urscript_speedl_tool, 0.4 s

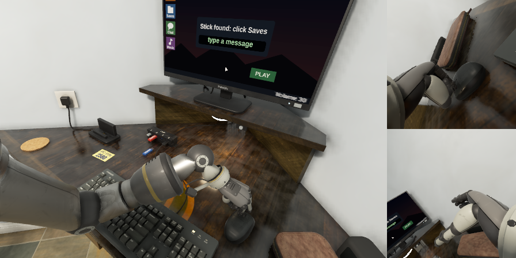R 139 167 1, 7 5 100, 97 -22 -6, 81, tips 13 -10 103, 18 89 104, 3 90 105, -11 90 102, -24 88 86. L 158 466 339, 30 94 13, -78 17 60, 0, tips 18 -37 68, 14 -41 105, 5 -37 63, -9 -34 56, -19 -32 50. Camera 1265, 3 50 86, 100 -6 0

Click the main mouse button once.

speedl(in_tool([0.000, 0.000, 0.000, 0.00, 0.00, 0.00]), a=5) # right
rq_move(0) # right
set_thumb([0.000, 0.000, 0.000]) # right
set_index([0.000, 0.000, 0.000]) # right
set_middle([0.000, 0.000, 0.000]) # right
set_ring([0.000, 0.000, 0.000]) # right
set_little([0.000, 0.000, 0.000]) # right
speedl(in_tool([-0.010, -0.006, -0.037, 0.00, 0.00, 0.00]), a=5) # left
rq_move(255) # left
set_thumb([0.000, 0.000, 0.000]) # left
set_index([0.000, 0.000, 0.000]) # left
set_middle([0.000, 0.000, 0.000]) # left
set_ring([0.000, 0.000, 0.000]) # left
set_little([0.000, 0.000, 0.000]) # left
